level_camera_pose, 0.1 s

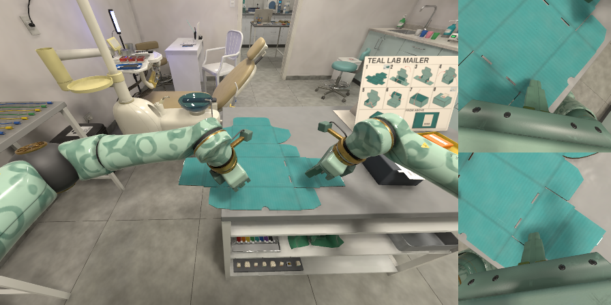R 254 405 341, -29 92 27, 68 0 73, 0. L 33 402 301, 35 92 19, 49 0 -87, 0. Base. Head 0 43. Camera 1293, 0 68 73, 100 0 0
R563601335471592527568500573000 L508600325535592519549500413000 B500500500 E500500

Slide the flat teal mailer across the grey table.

R574601342474592530575500566000 L516600338535591524557500418000
